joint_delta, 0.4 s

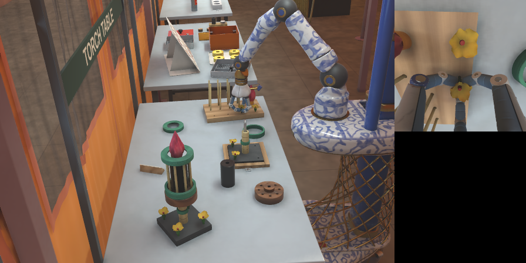R joints 34 35 2 113 -3 31 -97, 420 -232 36, 0 -1 -100, 40 92 -1, 8, tips 0 -14 132, 11 6 132, -9 5 132. Torso joints 529. Base. Camera 618 1648 985, 1 -87 -49, -100 2 -6

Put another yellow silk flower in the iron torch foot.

R503442514513495544481492t500501499i497498498m503498498
